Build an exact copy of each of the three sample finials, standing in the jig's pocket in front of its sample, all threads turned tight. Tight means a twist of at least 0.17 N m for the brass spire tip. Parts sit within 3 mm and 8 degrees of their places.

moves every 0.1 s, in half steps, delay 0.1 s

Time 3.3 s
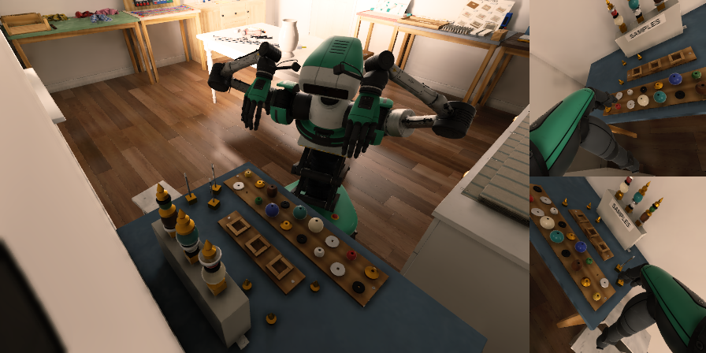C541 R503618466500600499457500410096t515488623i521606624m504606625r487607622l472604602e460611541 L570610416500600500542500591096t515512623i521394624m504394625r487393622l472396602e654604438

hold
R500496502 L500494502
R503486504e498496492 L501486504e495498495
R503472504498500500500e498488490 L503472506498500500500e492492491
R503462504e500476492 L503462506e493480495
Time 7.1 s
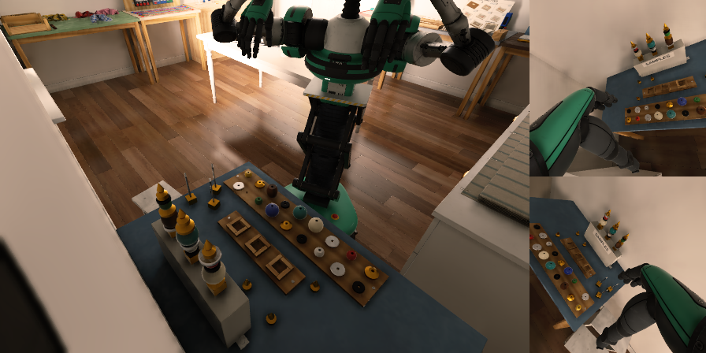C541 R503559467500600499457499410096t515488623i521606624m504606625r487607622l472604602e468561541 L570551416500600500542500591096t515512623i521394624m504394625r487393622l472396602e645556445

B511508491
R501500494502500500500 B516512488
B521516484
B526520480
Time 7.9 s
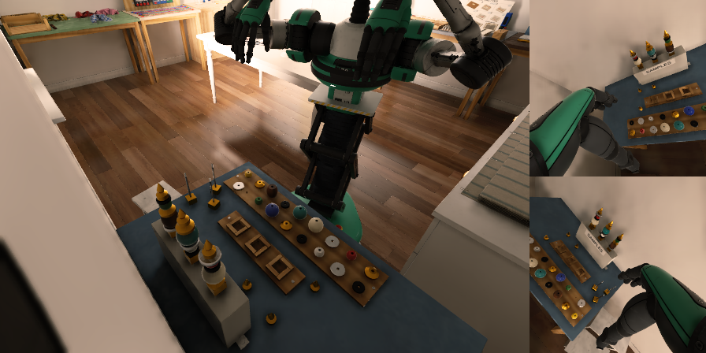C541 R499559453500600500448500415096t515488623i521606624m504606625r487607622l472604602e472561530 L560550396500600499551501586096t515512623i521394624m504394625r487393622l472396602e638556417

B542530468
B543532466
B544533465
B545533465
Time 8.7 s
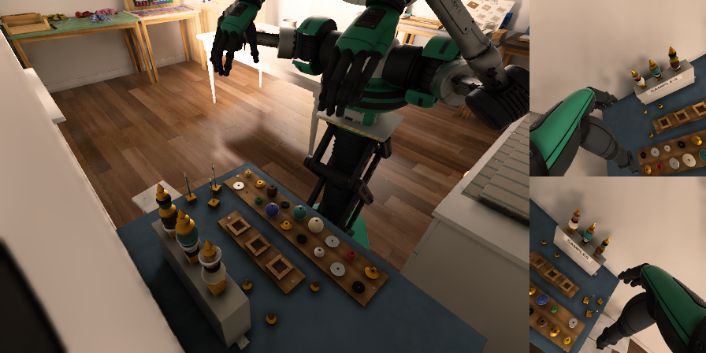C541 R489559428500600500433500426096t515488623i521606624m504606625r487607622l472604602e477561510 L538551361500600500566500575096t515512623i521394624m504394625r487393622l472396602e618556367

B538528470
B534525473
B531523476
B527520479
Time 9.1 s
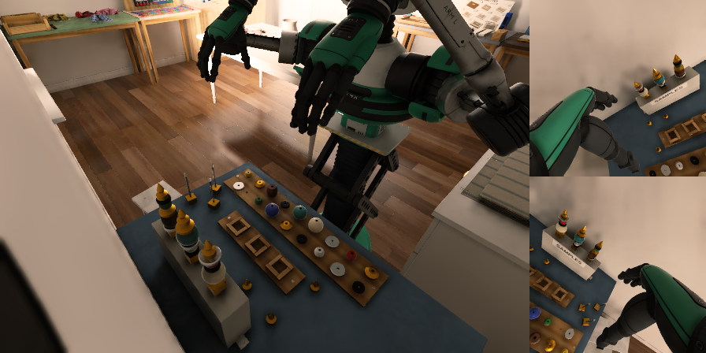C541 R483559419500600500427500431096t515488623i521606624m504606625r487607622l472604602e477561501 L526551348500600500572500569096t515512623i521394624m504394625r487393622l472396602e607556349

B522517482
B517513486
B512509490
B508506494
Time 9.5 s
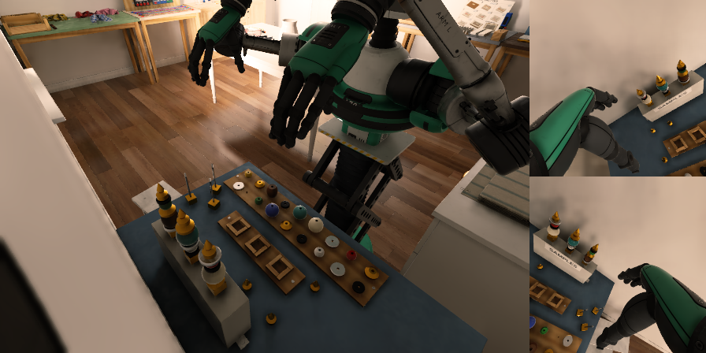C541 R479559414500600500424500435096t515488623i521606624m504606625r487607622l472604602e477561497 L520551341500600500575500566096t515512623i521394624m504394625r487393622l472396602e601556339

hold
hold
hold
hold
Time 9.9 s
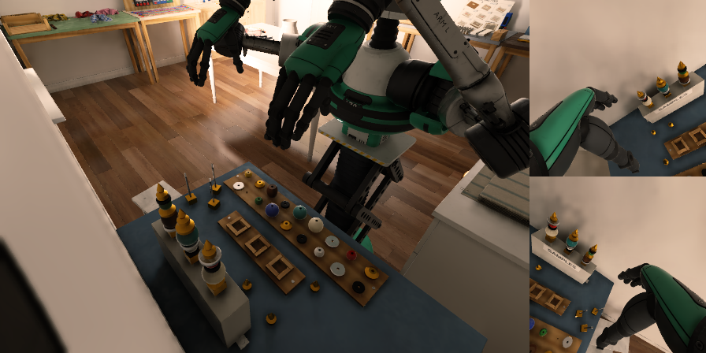C541 R479559414500600500424500435096t515488623i521606624m504606625r487607622l472604602e477561496 L519551341500600500575500566096t515512623i521394624m504394625r487393622l472396602e600556338

hold
hold
hold
Ri501500500r500495501
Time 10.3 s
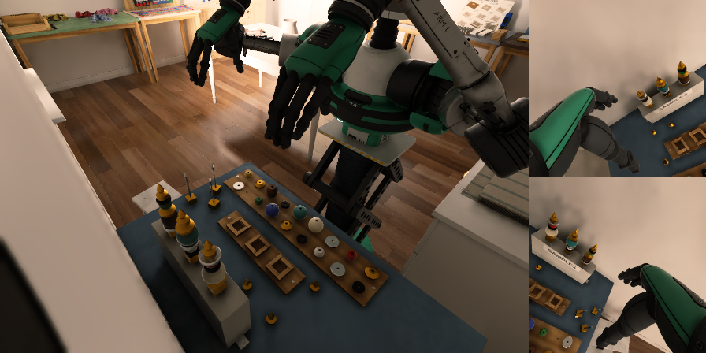C541 R479559414500600500424500435096t515488623i521606624m504606625r487607622l472604602e477561496 L519551341500600500575500566096t515512623i521394624m504394625r487393622l472396602e600556338

Rm501500500r500472499l501485506
Ri502500500m502500500r501440477l505454502
Rr502441452l507437478
Rr505466447l506452454
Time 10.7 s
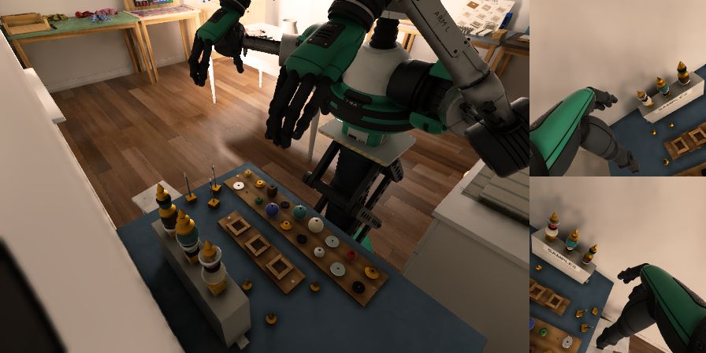C541 R479559414500600500424500435096t515488623i523605624m506606625r488548600l474558604e477561497 L519551341500600500575500566096t515512623i521394624m504394625r487393622l472396602e600556338

Rr503492467l504481457
Rr500499492l500499478
Rr500500498l501500496
R498504500t500504501i501493501m500496500r499500498l501500497 L502504502
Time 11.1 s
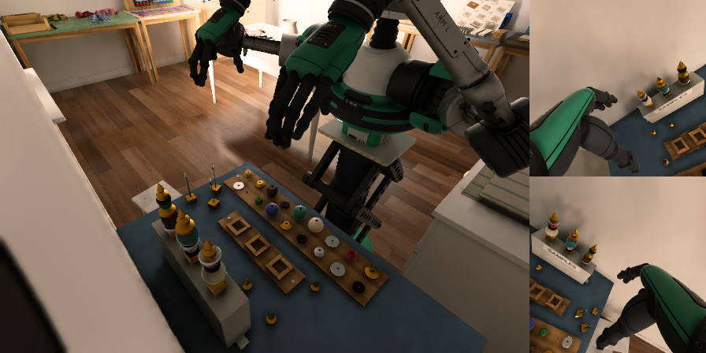C541 R479559414500600500424500435096t515488623i523606624m506606625r490540569l478539562e477561497 L519551341500600500575500566096t515512623i521394624m504394625r487393622l472396602e600556338

R492516502t500510501i501487501m500490500e501500518 L505518505500502500500e517502493
R482536501498502498500t500511501i500486501m500488500e503504536 L508540509502506502500e535510489
R468562504495502497500t500513500i500488500m500488500 L513566516505510503500e546532483
R458584506493504495500t500512500i500489500m500488500 L518590521507514503500e550550482
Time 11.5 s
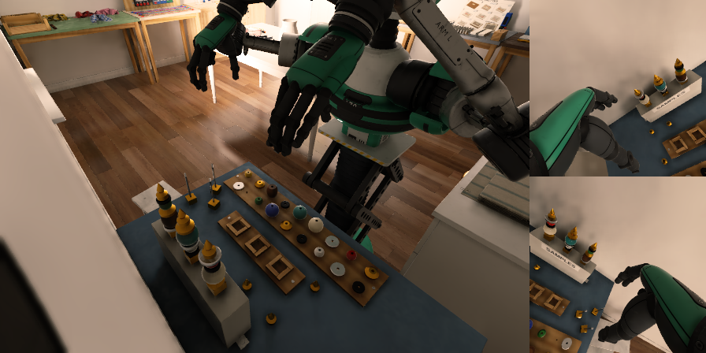C541 R476566414501600498424499436077t515500624i524590626m506594625r490540566l479539559e478563502 L521558343499600501577500563096t515512623i521394624m504394625r487393622l472396602e606559336

R451598508493504493500t500513500i500489500m500488500 L521604524507516503500
R446600506490506492500t500513500i500490500m500488500e513548555 L523608526507520505500
R447608508490506492500t500505500i500495500m501490500 L526616528509522504500
R446606506489506494500t500503500i500496500m501495500 L525614526509522504500
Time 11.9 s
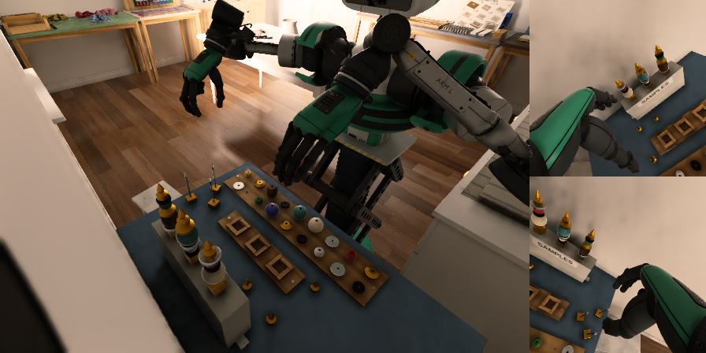C541 R465587415506600493421500438049t515514624i524578626m506579625r490540566l479539559e480572513 L525580348497600505585500553096t515512623i521394624m504394625r487393622l472396602e618572333

R446602506489506494500t500503500m500497500 L523610524509522504500
R446604506490506492500t500499500i500499500m500499500 L523612526509524504500
R447604508490506492500t500506499i500496499m500495499r500500499 L523612526511524504500
R446606506489506494500t499500500i500500499m500499500r500501500 L525614526511524504500
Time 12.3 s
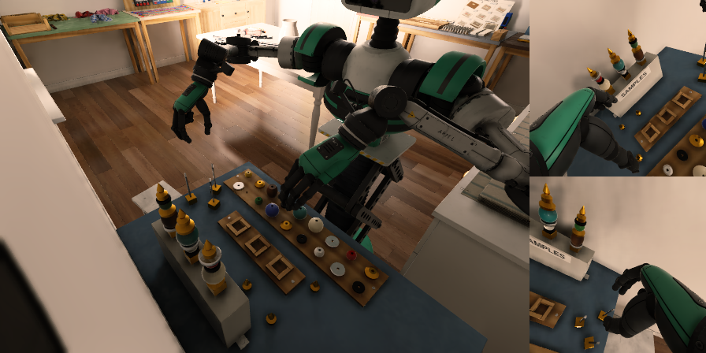C541 R455608416511598486419500441045t515515624i524576625m506576625r490540566l479539559e483578520 L530603354495599512593500538096t515512623i521394624m504394625r487393622l472396602e632582334

R446606506489506494500t500502500i500501500 L523614524509522504500
R448600506491506494500 L523614526509522504500
R454588505493504495500m500501500 L523614526509522504500
R464572503495502497500 L523614526509522504500
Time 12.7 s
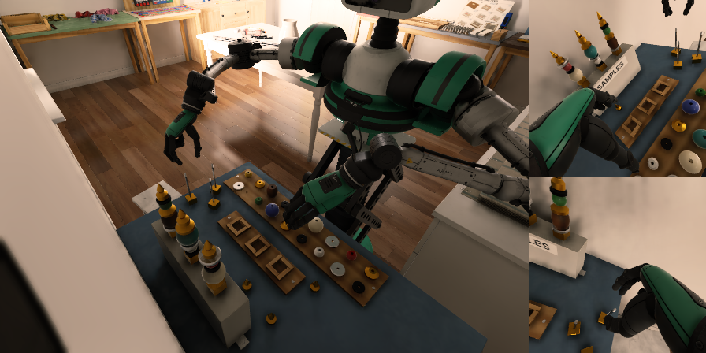C541 R444628417515597479417501444044t515517624i524577625m506576625r490541566l479539559e485582522 L534626359495598519597500522096t515512623i521394624m504394625r487393622l472396602e643587338

R474550503496502499500 L523612524507520505500
R484528501 L523608524507518505500
R494512501 L521596522505514505500
L516576517505510503500
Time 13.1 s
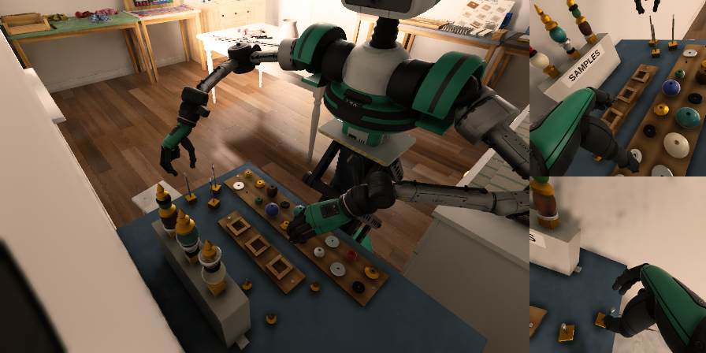C541 R441635418515596477417500444044t515517624i524577625m506576625r490541566l479539559e485585522 L539648364495597524600503509096t515512623i521394624m504394625r487393622l472396602e648591340

R500500500 L511552512502506502500
L505532507502504502500
L503516504
hold
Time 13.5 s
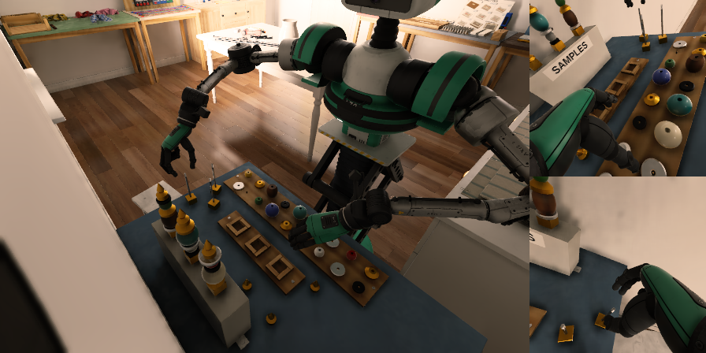C541 R441635418515596477417500444044t515517624i524577625m506576625r490541566l479539559e485585522 L540656366495596526600504506096t515512623i521394624m504394625r487393622l472396602e648593341

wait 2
L500498500
hold
L500498500
L500496500
hold
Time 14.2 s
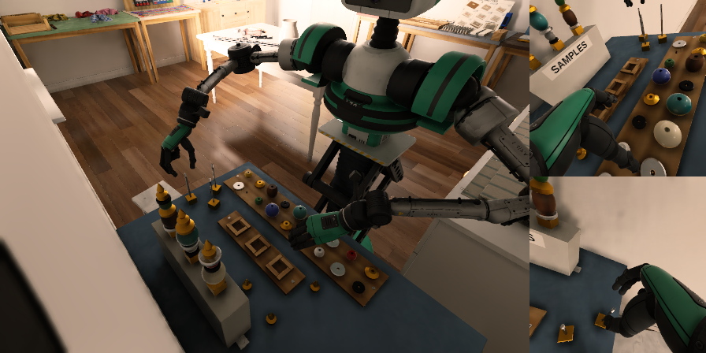C541 R441635417515596477417500445044t515517624i524577625m506576625r490541566l479539559e485585522 L540656366495596526600504506096t515512623i521394624m504394625r487393622l472396602e648593341

hold
L500500500
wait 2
Li499500500m500513500r500505501
Li497500500m500539491r500528499l501515506
Li495500500m501557468r501560477l505546502
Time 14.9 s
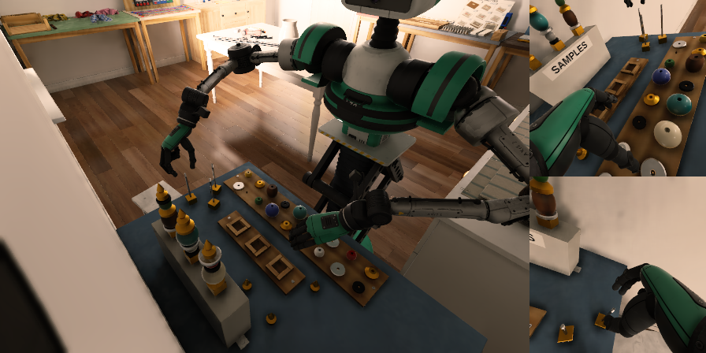C541 R441635418515596477417500445044t515517624i524577625m506576625r490541566l479539559e485585522 L540656366495596526600504506095t515512623i520394624m504410624r487402623l472399604e648593341

Li495500500m502547454r502559452l507563478
Lm502523460r504535447l506548454
Lr503508467l504520458
Lm501501492r500500488l501501479
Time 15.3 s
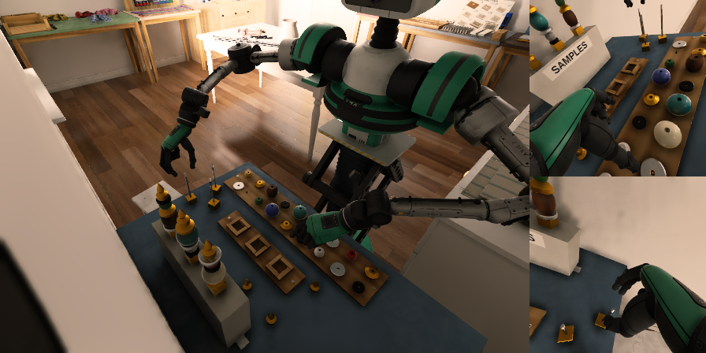C541 R441635418515596477417500445044t515517624i524577625m506576625r490541566l479539559e485585522 L540656366495596526600504506072t515512623i515395624m506456577r490460569l479463567e648593341

Ll500499493
Lr499500499l500499497
Lr500500499
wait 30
R495512507500498500500
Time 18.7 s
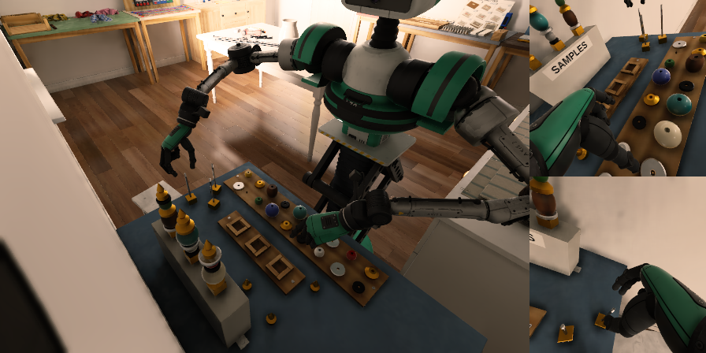C541 R441635418515596477417500445044t515517624i524577625m506576625r490541566l479539559e485585522 L540656366495596526600504506072t515512623i515395624m507457574r490460566l478461560e648593341

R492528512500494500500
R494558511e502506502
R499584504e501516496
R500602502e500526488 Le497494496
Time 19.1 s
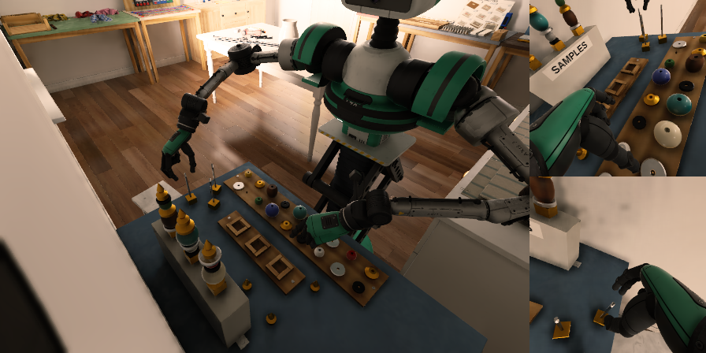C541 R439645419516596478418500442044t515517624i524577625m506576625r490541566l479539559e485586521 L540655366495597526600504506072t515512623i515395624m507457574r490460566l478461560e648593341

R502606500
R500592500498500500500
R502576500t500503500i500497500m500497500
R500552502t500504500i500498500m500498500
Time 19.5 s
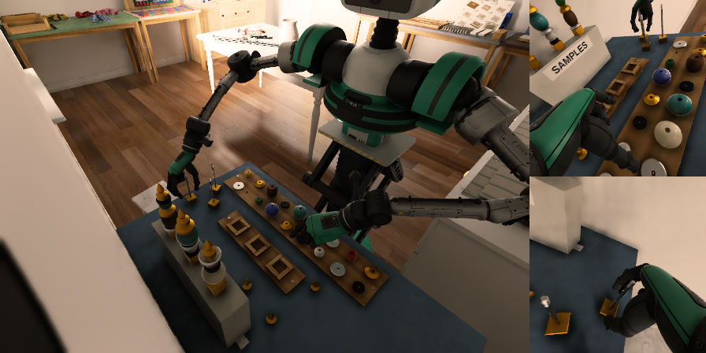C541 R439664419516596477419500442043t515518624i524576625m506576625r490541566l479539559e486593518 L540655366495596526600504506072t515512623i515395624m507457574r490460566l478461560e648592341

R500534502t501513498i499494499m500494499r500500498l500501498
R500516500t500501500i500499500m500499500r500499500l500501500
Rt500508499i500495500m500495499r500500499l500500499
Rt499495501i500501501m500501501r500500501l500500501
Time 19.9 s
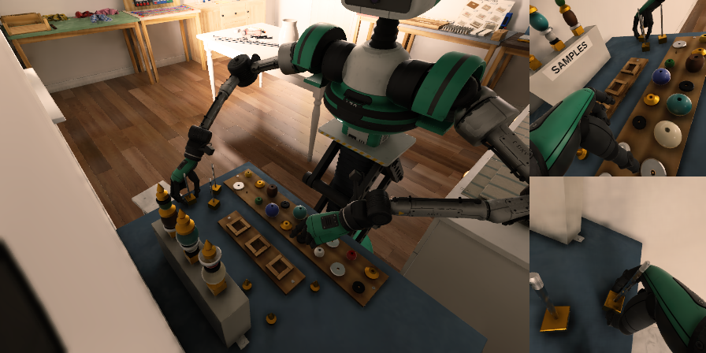C541 R440669419516596477418500442030t515525624i524571625m506571625r490540565l479539559e486595517 L540656366495596526600504506072t515512623i515395624m507457574r490460566l478461560e648592341

Rt500500501i500498500m500498500
Rt500497501i500495500m500496501
Rt500499500m500495500
Ri500495500m500495500
Ri500495500m500494500
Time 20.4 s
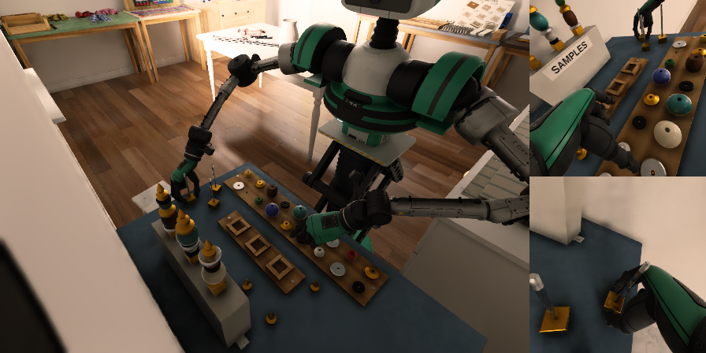C541 R440669419516596477418500442029t515523624i524567625m506567625r490540566l478540559e486595517 L540656366495596526600504506072t515512623i515395624m507457574r490460566l478461560e648592341

Ri500495500
Ri500494500m500500499
Rt501508499i500497499m500497499
Rt502522495i499493497m499492496r500500497l501500498
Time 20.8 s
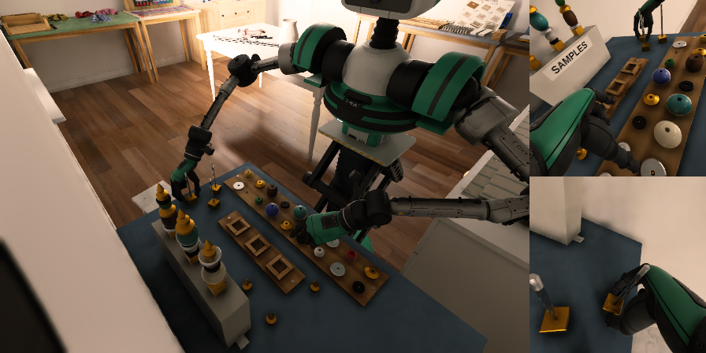C541 R440669419516596477418500442028t515521624i524563626m506564625r490540566l478540559e486595517 L540656366495596526600504506072t515512623i515395624m507457574r490460566l478461560e648592341

Rt503534489i498487495m499485494
Rt503535488i497484494m499484493r500500497l501500497
Ri497483494m499483493r500500497
Rl501500498
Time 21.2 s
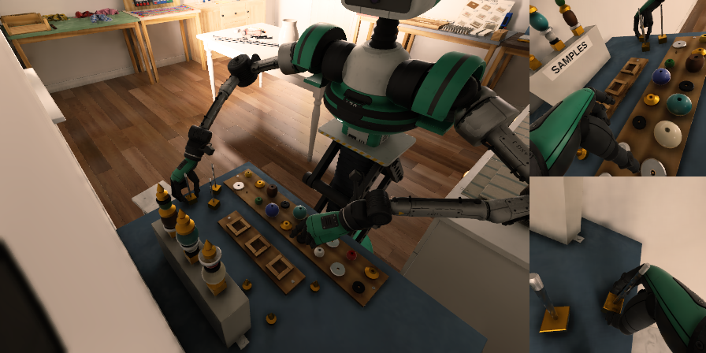C541 R440669419516596477418500442024t515524624i524563625m506563625r490540563l479540557e486595517 L540656366495596526600504506072t515512623i515395624m507457574r490460566l478461560e648592341

Rr500500497l500500498
Rt503534487r500500497l500500498
hold
Rr500501497l500501498
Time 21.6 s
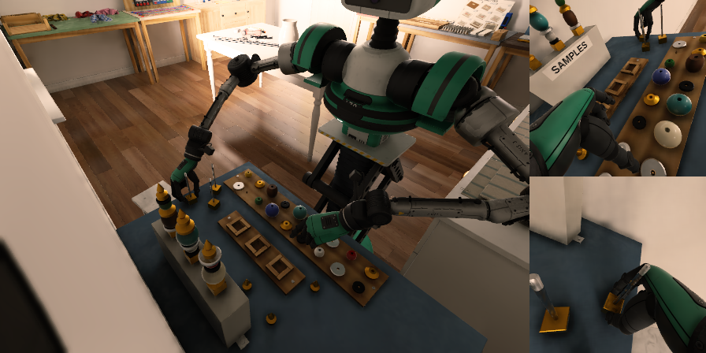C541 R440669419516596477418500442024t515524624i523563625m505563625r490540560l479540554e486595517 L540656366495596526600504506072t515512623i515395624m507457574r490460566l478461560e648592341

hold
hold
Rr500501498l500501498
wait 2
Rm500483492r499502499
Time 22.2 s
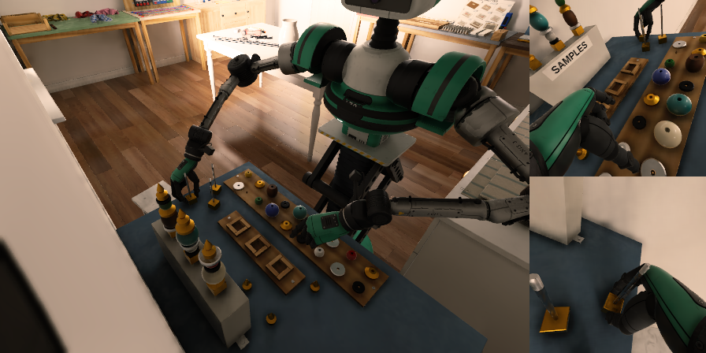C541 R440669419516596477418500442024t515524624i523563625m505563625r490543556l478542551e486595517 L540656366495596526600504506072t515512623i515395624m507457574r490460566l478461560e648592341

hold
hold
hold
hold
hold
hold
hold
Rt502533488
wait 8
Rt501533488m501483492
hold
hold
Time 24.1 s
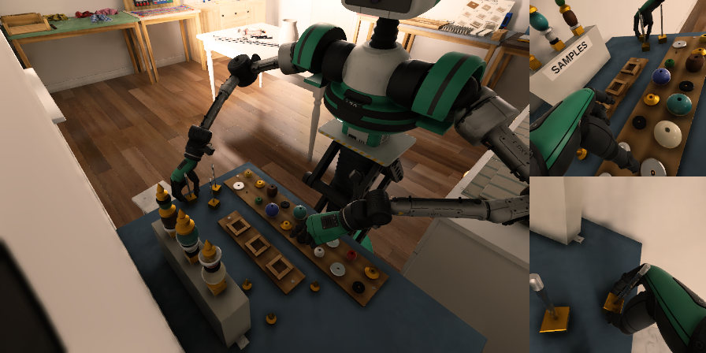C541 R440669419516596477418500442024t514524624i523563625m507563625r490543556l478542551e486595517 L540656366495596526600504506072t515512623i515395624m507457574r490460566l478461560e648592341

hold
hold
hold
R500484500 Lt500495502i500511502
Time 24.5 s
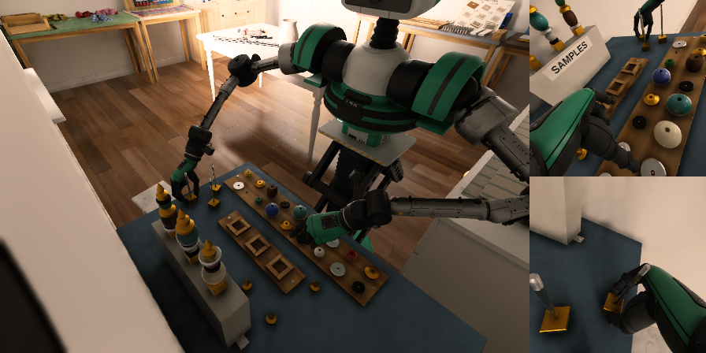C541 R440669419516596477418500442024t514524624i523563625m507563625r490543556l478542551e486595517 L540656366495596526600504506072t515512623i515395624m507457574r490460566l478461560e648592341

R500466500 Lt500489502i500517500
R502436498 Lt500489501i500516497
R509414494t504533488 Lt500489500i500512490
R517396484500498500500 Lt500491496i501511484
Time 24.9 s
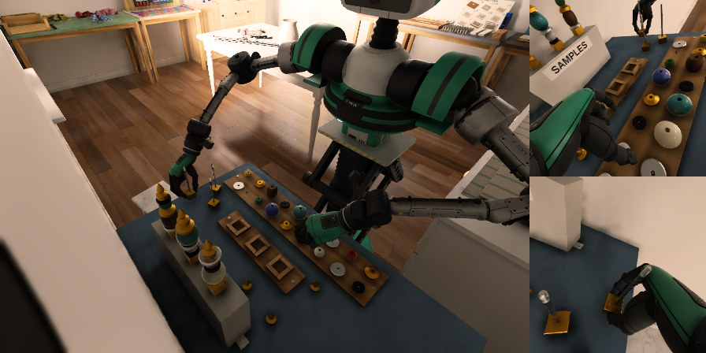C541 R440658419516596477418500442024t513524624i523562625m508564625r490543556l478542551e486591520 L540656366495596526600504506050t515500625i515414621m507457574r490460566l478461560e648592341

R530394474502496500500 Lt500490490i501510487
R547406458e490476492 Lt500488483i500503493
R563422447500496498500 Lt500490486i500502498
R577448434500496498500 Lt499497497i500502498l501500499
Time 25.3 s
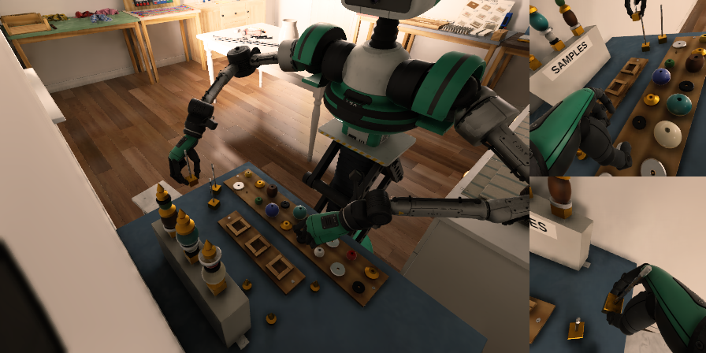C541 R449639411516596478419500441024t513524624i523562625m508564625r490543556l478542551e484586519 L540655366495596526600504506031t516485610i516423608m507457574r490460566l478461560e648592341

R584470429500496498500t505534487m498482491 Lt500494502i502509497m500500498r500500498l501500498
R589494426500496500500 Lt500497498i500501500m499500500r499500500l501500500
R587508426500496500500 Lt500494496i500504499m500500499r500500499l500500499
R587524426500496500500e491532431 Lt500504497i499496501m500500501r500500501l500500501
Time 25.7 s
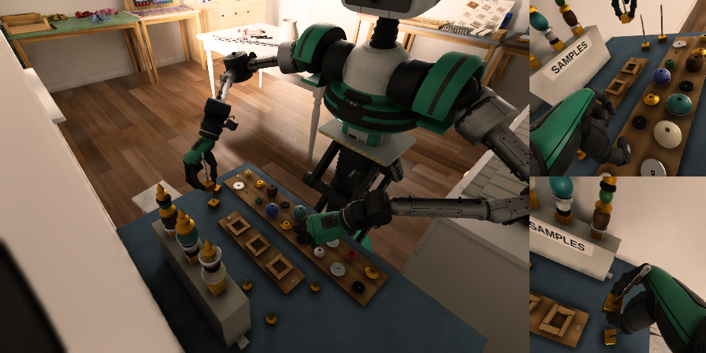C541 R466637397517596478421500439024t514524624i523563625m507563625r490543556l478542551e482591508 L540656366495596526600504506023t516480608i517427607m506457573r490460565l479461559e648592341

R586532426500496500500e496534425 Lt500504500i500498501m500500501
R584542429500496500500e502536426 Lt501501499i500496501
R583548433e508540427
R579556436500498500500e515542428 Li500499500
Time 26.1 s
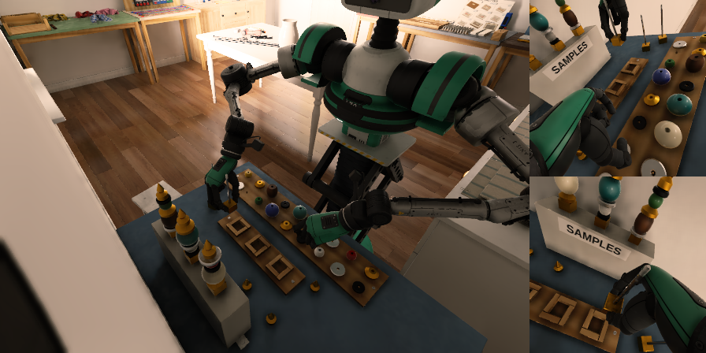C541 R483645382518596479423500437024t514524624i523563625m507563625r490543556l478542551e482598493 L540655366495597526600504506026t516482607i517425607m506457574r490460566l479461560e648592341

R574560439500498500500e519544431
R563558447t505534487e523540441
R551556459498498500500e522534455
R532544475498498500500
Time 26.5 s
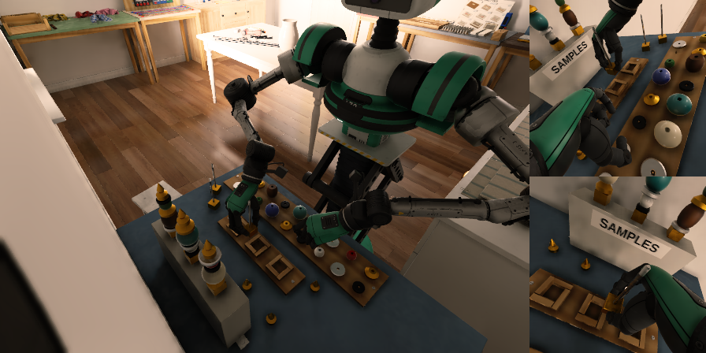C541 R496657371518596479423500436024t515524624i523563625m507563625r490543556l478542551e486606481 L540656366495596526600504506026t516481607i517424607m506457574r490460566l479461560e648592341

R518532486
R507520495
R504510497
hold
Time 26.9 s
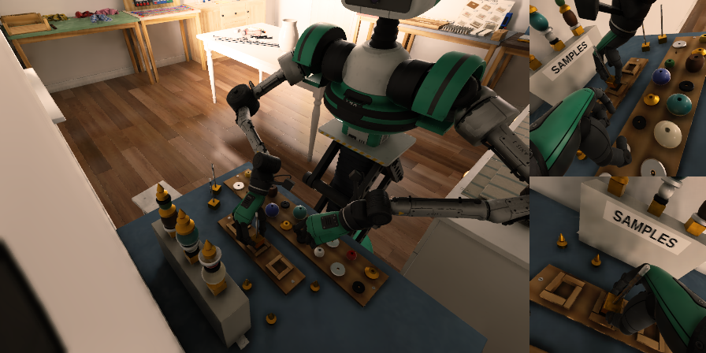C541 R498662369518596479424500435024t515524624i523563625m507563625r490543556l478542551e488609479 L540656366495596526600504506026t516481607i517424607m506457574r490460566l479461560e648592341

R500500500
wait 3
R500502502
R498504502
R498506502500502502500
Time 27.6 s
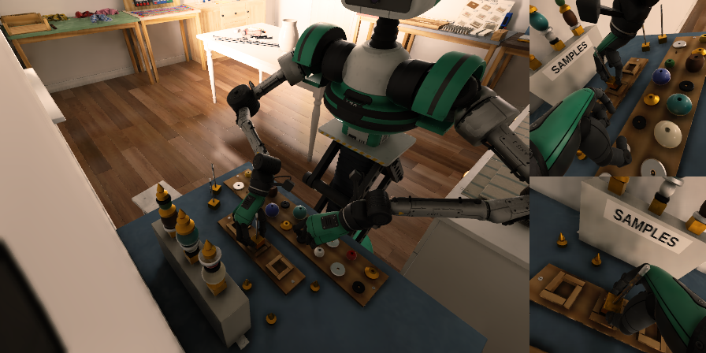C541 R498663369518596479424500435024t515524624i523563625m507563625r490543556l478542551e488609479 L540656366495596526600504506026t516481607i517424607m506457574r490460566l479461560e648592341

R500506502
R502508502
R500508500t506534487i498484494m498482491
R500508500
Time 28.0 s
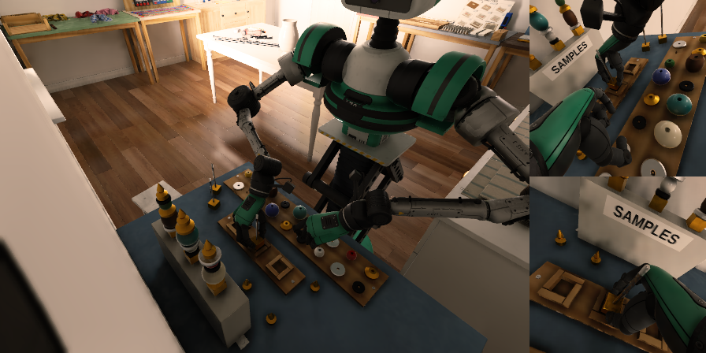C541 R498665370517596479423500436024t515524624i524563625m507563625r490543556l478542551e488610479 L540656366495596526600504506026t516481607i517424607m506457574r490460566l479461560e648592341

R500508500
R500506500
R498506500
hold
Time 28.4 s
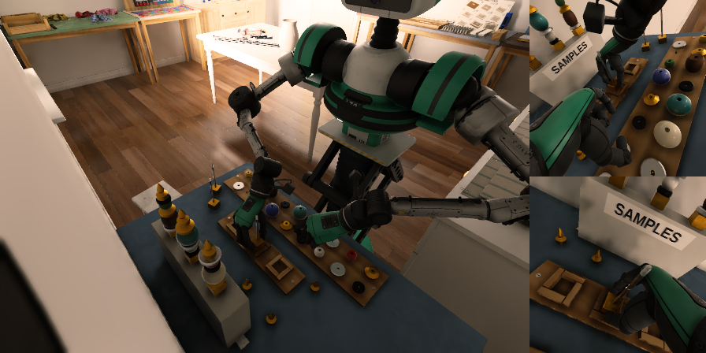C541 R498665369517596479423499436024t517524624i524562625m507562625r490543556l478542551e489610479 L540655366495597526600504506026t516481607i517424607m506457574r490460566l479461560e648592341

hold
R500500500500500500500
Rt503535487
hold
hold
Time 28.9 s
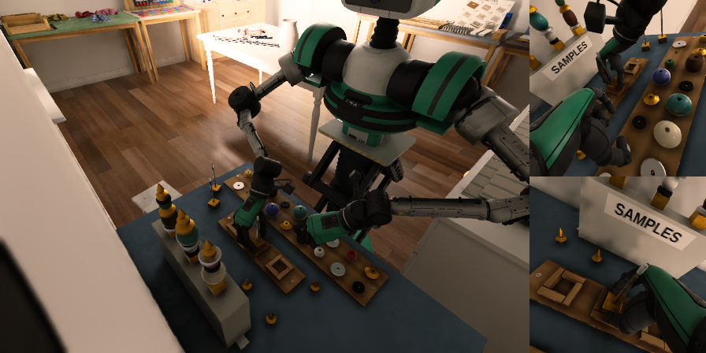C541 R498666369517596478423499436024t517524625i524562625m507562624r490543556l478542551e489610479 L540656366495596526600504506026t516481607i517424607m506457574r490460566l479461560e648592341

R500498500
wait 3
R500500500t501525492i498489496m499488495
R498502500t500508499i499497499m500496499
R498504500502500500500t500499500i500501500m500501500
Rt500499500i500501500m500502500
